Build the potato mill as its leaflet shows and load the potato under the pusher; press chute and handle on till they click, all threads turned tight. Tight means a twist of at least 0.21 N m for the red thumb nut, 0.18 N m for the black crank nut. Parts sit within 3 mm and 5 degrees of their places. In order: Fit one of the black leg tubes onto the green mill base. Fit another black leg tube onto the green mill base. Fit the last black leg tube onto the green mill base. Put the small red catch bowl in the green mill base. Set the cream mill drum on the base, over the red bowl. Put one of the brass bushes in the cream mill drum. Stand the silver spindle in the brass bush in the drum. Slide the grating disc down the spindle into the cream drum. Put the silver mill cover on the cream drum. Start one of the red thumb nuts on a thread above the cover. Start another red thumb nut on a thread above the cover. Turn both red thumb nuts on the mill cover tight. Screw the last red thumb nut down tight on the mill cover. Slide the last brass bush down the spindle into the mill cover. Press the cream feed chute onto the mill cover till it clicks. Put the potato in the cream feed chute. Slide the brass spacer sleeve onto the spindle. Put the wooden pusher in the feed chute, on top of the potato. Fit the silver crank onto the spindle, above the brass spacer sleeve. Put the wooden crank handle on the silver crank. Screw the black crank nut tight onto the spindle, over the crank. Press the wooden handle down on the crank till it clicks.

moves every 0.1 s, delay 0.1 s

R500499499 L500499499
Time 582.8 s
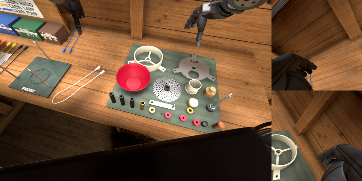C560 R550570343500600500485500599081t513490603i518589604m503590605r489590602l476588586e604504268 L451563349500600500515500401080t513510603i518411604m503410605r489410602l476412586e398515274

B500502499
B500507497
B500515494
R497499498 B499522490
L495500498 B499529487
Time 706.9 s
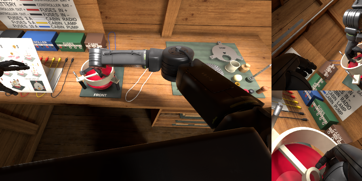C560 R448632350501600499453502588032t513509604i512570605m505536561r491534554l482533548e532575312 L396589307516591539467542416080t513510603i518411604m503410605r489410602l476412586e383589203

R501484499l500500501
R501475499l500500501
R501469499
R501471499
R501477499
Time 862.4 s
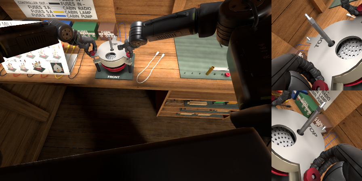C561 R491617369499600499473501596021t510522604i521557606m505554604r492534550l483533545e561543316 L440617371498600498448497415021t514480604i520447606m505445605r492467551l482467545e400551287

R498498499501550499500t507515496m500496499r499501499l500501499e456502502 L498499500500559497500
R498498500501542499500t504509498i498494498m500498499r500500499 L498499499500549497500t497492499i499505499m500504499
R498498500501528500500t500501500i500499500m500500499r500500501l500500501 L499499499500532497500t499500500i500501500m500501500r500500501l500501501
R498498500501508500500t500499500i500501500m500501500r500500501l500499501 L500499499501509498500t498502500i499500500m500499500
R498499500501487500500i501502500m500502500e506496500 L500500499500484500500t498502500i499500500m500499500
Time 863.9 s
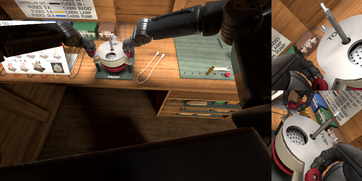C560 R490617368501600499432502574029t511518604i521561606m505559605r492534551l482533546e565543316 L439618371500600498498498400028t515482604i521442605m505441605r492467550l482467545e401547288

R501498500500443502500i499499500m500501501r500500502l501500501 L500498500502434501500e545501526
R502499500500441502500t501500501l500500501 L501499499501431501500t499500500i500498500m500499500r500500501l500500501e557498528
R501500498500444503500i499494500m501497501r500500504l500500504 L501499498500436501500t498496500i500503500m500504500r500500505l500500505e562498527
R499500497500460503500t501499500i500494500m501495500 L501498498500455501500t498495500i500505500m500505500
R499499497500484502500i500498500m500494500 L501498498500482501500t499500500
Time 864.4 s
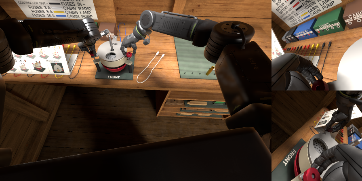C561 R490617369501600500400501503029t512518605i520561606m505560606r492534553l482532548e562560316 L439618372501600500579499439028t514482605i520442605m505441605r492467552l482467547e418546297

R500499498501515500500t501502499i500498499m500499499 L501498498500517501500i500505500m501500500
R501499498500539499500t501507499i499495499m500498499r500500499l500500499e529483497 L501499497500544501500t501495499i499501500m500502499
R501499498500553499500t501513498i499493498m500496498r500500498l500500498 L501499497500560500500t501488498i499503499m500504498r500499499l500500499
R501498497500557501500t502516496i498490497m499493497r500500497l501500498 L501499497499566500500t501483496i499505498m500508497r500500497l501500498e456494478
R500498497501557501500m499492497l501500498 L500499497499566500500t500484496i499507498m500508497
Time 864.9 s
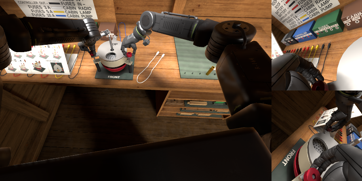C561 R490617369501600500402501521023t512521604i520558606m506556605r492534555l482533549e565557316 L439617372499600500564501423023t513480604i520446606m505444605r492466555l482467550e415543295

R500498497501555502500r500500498l501500498e495468501 L499499498500564499500t499485496i499508497m500509497r500500498l501499498
R500498497501552502500m500494498r500500498l500500498 L499499498500561499500t498486496r500500498l501500498
R500498498501550502500r500500498l500500498 L499498498501557499500r500500498
R499498499501549501500r500500498l500500498 L499498499501556499500r500500498l500500498
R499498499501550500500 L498498500501557499500
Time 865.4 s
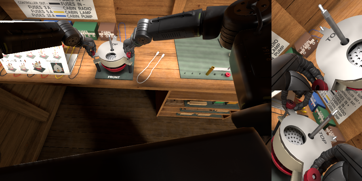C561 R491618368500600499446501584022t512522604i520557605m505555605r492534551l483533546e565545316 L440618371499600498479498402021t514478604i520446605m505444605r492466551l483467547e402544288

R499498499501552500500r500500498l500501498 L498498500501559498500t498486496i499507498r500500498l500500498
R499498499501551500500e459499504 L498498500501560498500
R499498499501550499500 L498498500500558497500
R499498499501543499500i499491498r500501499l500501499 L499499499500550497500t495485496r499499499l500499499
R499498499501528499500 L500498498500533497500
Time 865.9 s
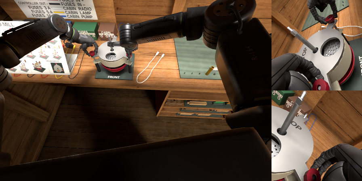C560 R490618369499600499522501598022t511521604i520556605m505555605r492534549l482534544e550546318 L439618372497600499410497456021t517479604i521445605m506445605r492467549l483467544e410562293

Lt492487496i498509498
Rt503515496r499501499l500501499
Lr500499499l500499499
hold
R499498500t504513497i499493498m500495498r500501499 Lt494488497i498507498m500507497
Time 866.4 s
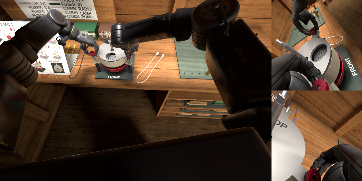C560 R490618369499600500539500592022t511521604i520556605m505555605r491535548l482535543e547547318 L439618372499600500403499476021t514479604i521445606m506444606r491465548l482466543e416563296

R499498500500501500500t502505499i500497499m500498499 L500499499500501499500t498495499i499503499m500503499
Rt500499500i500501500m500501500r500500501 Lt500501500i500499500m500499500r500501501l500501501
R499499500500491500500t500499500r500499501e503497500 L499499500500489500500t500501500i500499500
R499499500500478500500t500499500i500502500m500502500 L499499499500472500500t499502500i500498500m500498500
R500499499500466500500t501499500i500503500m500502500 L500499498501457500500t499502500i500498500m500498500e450488476
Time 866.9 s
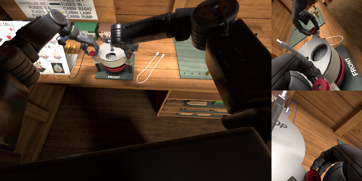C560 R490618369500600500535500594026t510518604i520557605m505556605r492535548l482535542e548546317 L439618372499600500404499471025t515481605i521442606m506443606r492466548l482466544e412562294

R500498498500459500500i500502500 L500498497501447499500t500502500m500497500
R501499498500455500500 L502498496501443498500t500501500i500499500
R502499498500455500500e530498497 L503499496501443498500
R503499499500455501500t500501500i500501500m500501500l500499501 L504499496501444498500
R502499499500455501500t501501500m500502500r500499502 L503499497501445498500i499499500r500500501l501500501e508469504
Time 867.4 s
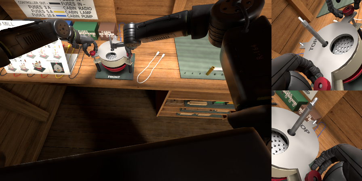C560 R490617369501600500477501597029t511517604i520559605m505558605r492535548l482535542e561544317 L439618372498600499451498413030t515482605i521440606m506440606r492466548l482466544e400549287

R502500499500454501500r500499505l500499504 L502499498502444499500t499499500r500500503l501501503
R501499500500453501500t502501500l500499503 L501498500502442500500t498499500r500501503
R500498500501453501500l501499505 L500497501502440500500r500501503
R500498501501452502500t501500500r500500502 L500497501502439501500t499500500r500500502l500500501
R500499500501455502500t500503500i500496500m500497500r500500503l501500503 L501498500502442501500t500497500i500506500m500504500r500499504l500500503
